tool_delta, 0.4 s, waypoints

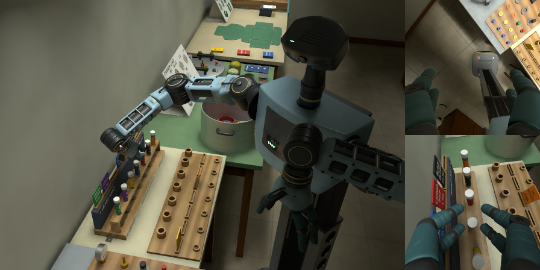R -252 975 1204, 20 76 62, 95 1 -32, 26, tips 19 -21 131, 19 21 131, -19 21 131, -19 -21 131. L 201 664 577, 0 100 0, -59 0 81, 112, tips 19 66 131, 19 -66 131, -19 -66 131, -19 66 131. Base. Camera 1189, 1 59 81, 100 -2 0

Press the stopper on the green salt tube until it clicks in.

R471501464484481527485t500508500i500493500m500493500r500507500 L500500500500500500500 B500500500
